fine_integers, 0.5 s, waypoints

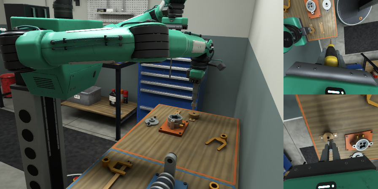R 597 127 105, -1 0 -100, -14 -99 0, 11. L 469 215 304, 0 0 -100, -89 46 0, 29. Base. Camera 616 -777 398, -26 91 -32, 96 29 4
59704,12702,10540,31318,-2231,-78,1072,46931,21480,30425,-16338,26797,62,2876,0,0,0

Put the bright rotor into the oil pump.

55141,3864,12480,31367,-2228,-71,0,46934,21479,30451,-16337,26793,65,0,-8,-22,-1
